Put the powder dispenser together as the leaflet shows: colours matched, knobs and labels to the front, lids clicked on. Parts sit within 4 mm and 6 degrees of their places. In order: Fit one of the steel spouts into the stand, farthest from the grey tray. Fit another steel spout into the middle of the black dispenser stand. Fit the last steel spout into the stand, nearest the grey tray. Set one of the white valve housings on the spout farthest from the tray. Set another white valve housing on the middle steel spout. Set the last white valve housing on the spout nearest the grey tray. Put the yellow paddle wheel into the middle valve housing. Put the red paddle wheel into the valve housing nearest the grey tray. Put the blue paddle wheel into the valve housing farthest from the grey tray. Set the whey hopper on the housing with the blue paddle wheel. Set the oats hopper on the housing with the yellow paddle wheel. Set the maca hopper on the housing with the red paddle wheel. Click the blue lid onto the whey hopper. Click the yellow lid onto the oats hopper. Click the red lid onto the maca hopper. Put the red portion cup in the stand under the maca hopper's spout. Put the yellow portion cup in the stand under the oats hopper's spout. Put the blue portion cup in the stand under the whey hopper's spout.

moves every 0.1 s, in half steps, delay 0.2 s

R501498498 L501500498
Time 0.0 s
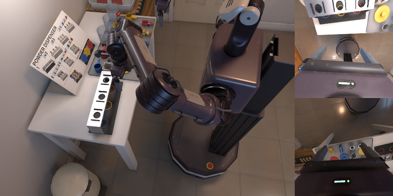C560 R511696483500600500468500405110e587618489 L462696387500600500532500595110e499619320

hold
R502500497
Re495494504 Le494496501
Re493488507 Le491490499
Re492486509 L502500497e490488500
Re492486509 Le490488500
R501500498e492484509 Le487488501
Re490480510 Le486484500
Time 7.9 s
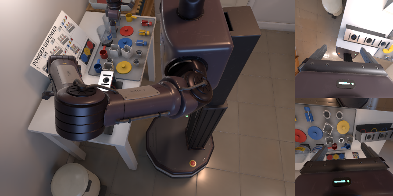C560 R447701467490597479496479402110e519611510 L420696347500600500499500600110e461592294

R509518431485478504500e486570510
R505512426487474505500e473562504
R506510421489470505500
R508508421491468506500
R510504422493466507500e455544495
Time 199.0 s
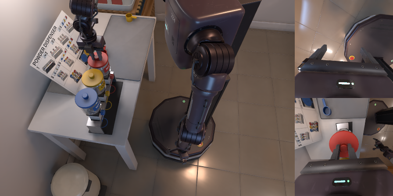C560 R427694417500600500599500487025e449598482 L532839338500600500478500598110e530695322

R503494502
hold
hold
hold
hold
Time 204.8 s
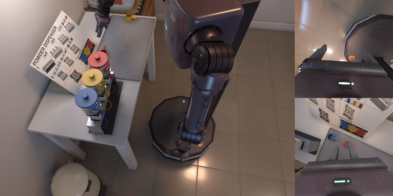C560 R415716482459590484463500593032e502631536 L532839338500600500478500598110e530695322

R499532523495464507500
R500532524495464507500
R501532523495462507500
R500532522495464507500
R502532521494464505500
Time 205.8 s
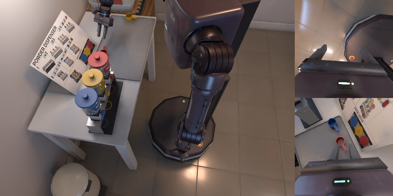C560 R414736496473581448411500546032e491630533 L532839338500600500478500598110e530695322

R505536521492466502500
R505534518492466502500
R504528512493470503500
R503522507496478502500
R503512502
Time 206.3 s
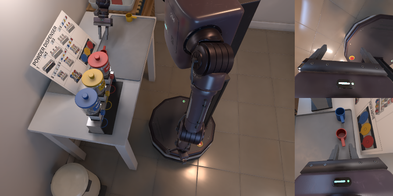C560 R414746502491576436401500514032e476637525 L532839338500600500478500598110e529695322

R503500499500498500500
R503496499
hold
hold
hold
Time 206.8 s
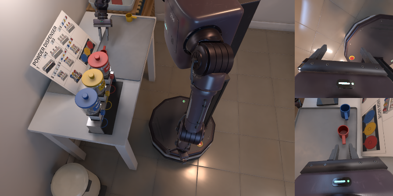C560 R415748503495575434400500507032e474639523 L532839338500600500478500598110e529695322

R502498497
R502496497
R502496497
hold
R501498498
hold
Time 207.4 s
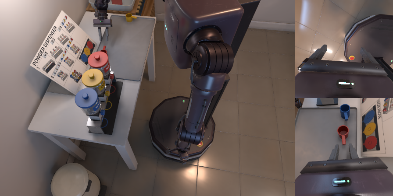C560 R414748502495575434400500507032e474639524 L532839338500600500478500598110e529695322

R502500497
R503504492
R502514487
R500524478
R501528474
R499530473
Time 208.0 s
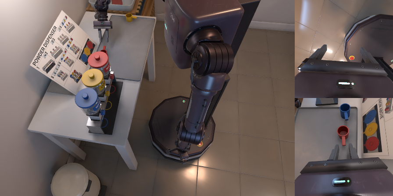C560 R414752499496575434400500507032e473641522 L532839338500600500478500598110e529695322

R500524478
R501514484
R501506491
hold
hold
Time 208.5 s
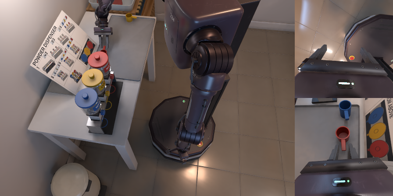C560 R414758494495575434400500507032e471645520 L532839338500600500478500598110e529695322

R503498499500500500469
hold
hold
hold
hold
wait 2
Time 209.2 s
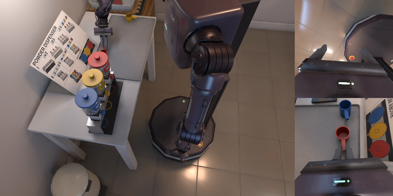C560 R414758494496575434400500507013e471645520 L532839338500600500478500598110e529695322

R502488497
R505478493
R518470481
R531464465
R537466457
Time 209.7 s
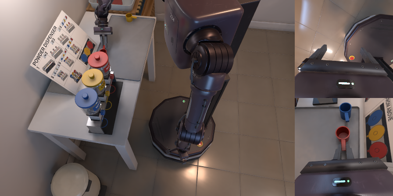C560 R415754492495575434400500507013e473641522 L532839338500600500478500598110e529695322

R538472456
R528482466
R518488478
R510494490
hold
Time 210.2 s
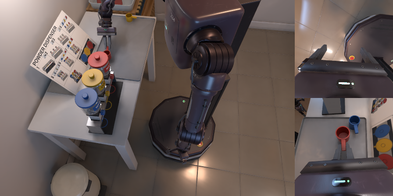C560 R423748483495575434400500507013e480636528 L532839338500600500478500598110e529695322

hold
hold
B499501499
B493506490
B481515474
B470524459
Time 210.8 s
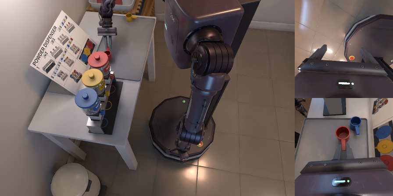C560 R425749483495575434400501508013e483636528 L532839337501600500479500598110e530695322

R512490496 B464531450
B463532449
B467528455
B476519467
B489509484
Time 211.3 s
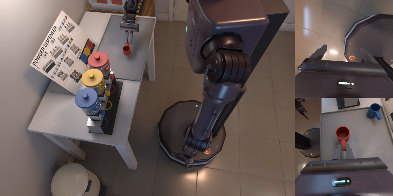C560 R462747491483575436403499526013e525635525 L541839328500600500497500600110e535695314

hold
hold
hold
hold
R508492496502500501500
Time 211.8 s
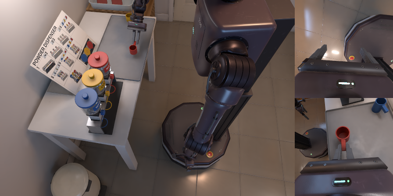C560 R465749492482575437404501528013e531636524 L540839328501600500499500600110e535695313

hold
hold
hold
hold
R500498493500502500500
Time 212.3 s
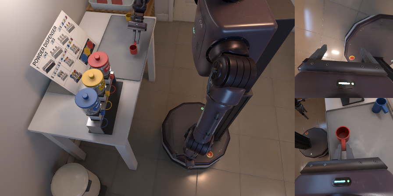C560 R466748492482576437404500528013e531636524 L541839327500600500499500600110e536695312

R501496484500506500500
R499498473500514500500
R497498462500520500500
R495498448502524501500
R493500437501530503500 L501500498
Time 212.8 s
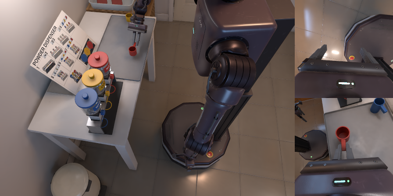C560 R465748486476576439407501537013e534635524 L541839327500600500499500600110e536695312

R492498431499534502500
R493498429500534500500
R493498429500534500500
R493500429500536500500
R493500429499536502500
